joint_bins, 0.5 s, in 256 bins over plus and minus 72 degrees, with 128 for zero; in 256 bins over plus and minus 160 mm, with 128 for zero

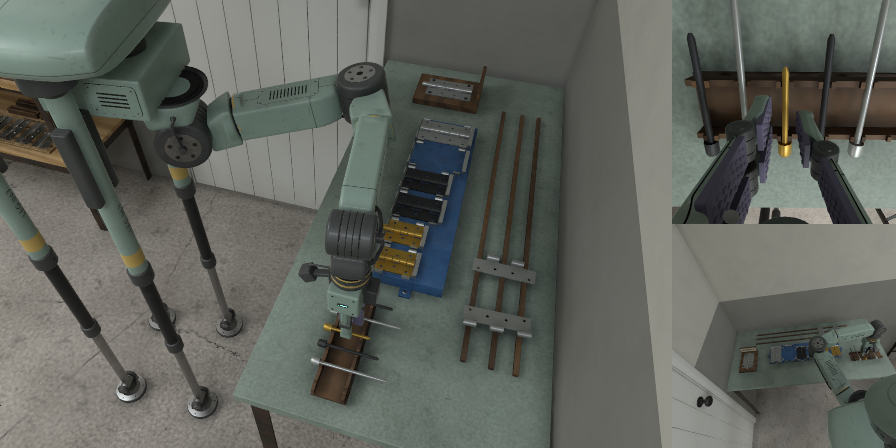R joints -19 101 86 109 78 91 97, 599 -280 57, 0 1 -100, -14 -99 -1, 20. Torso joints 606. Base. Camera 655 -766 869, -11 66 -75, 99 16 0

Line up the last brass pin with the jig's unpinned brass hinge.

128 126 131 129 131 126 127 42 128 128 128 128
